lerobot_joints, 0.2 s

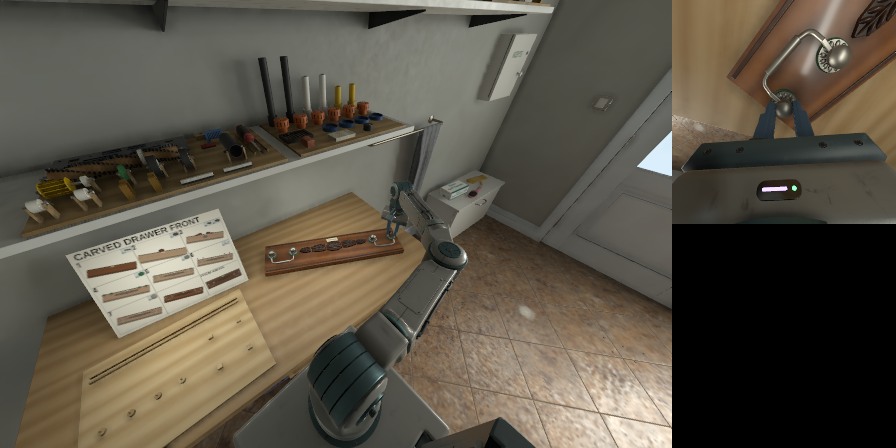R joints 93 92 91 63 -92 90 -139, 362 -589 59, 0 1 -100, 95 33 1, 23. Torso joints 587. Base. Camera -14 94 765, 55 -50 -67, -67 -74 0
{"j1.pos": 93.0, "j2.pos": 92.2, "j3.pos": 91.4, "j4.pos": 62.8, "j5.pos": -92.1, "j6.pos": 90.2, "j7.pos": -139.3, "grip.pos": 21, "t1.pos": 586.8, "forward.pos": 0.0, "left.pos": 0.0, "turn_left.pos": 0.0}

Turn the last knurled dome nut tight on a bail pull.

{"j1.pos": 93.2, "j2.pos": 93.1, "j3.pos": 92.5, "j4.pos": 63.1, "j5.pos": -93.4, "j6.pos": 90.6, "j7.pos": -111.3, "grip.pos": 9, "t1.pos": 589.4, "forward.pos": 0.0, "left.pos": 0.0, "turn_left.pos": 0.0}
